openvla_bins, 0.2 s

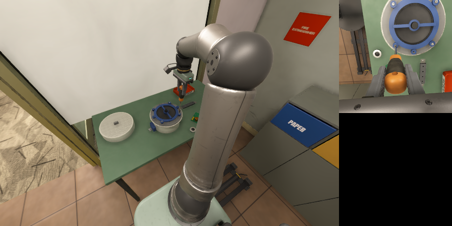R 67 -122 685, 0 68 73, -53 -62 58, 31. Base. Camera 723, 0 -68 -73

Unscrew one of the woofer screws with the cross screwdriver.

128 130 129 128 191 195 49 128 128 128
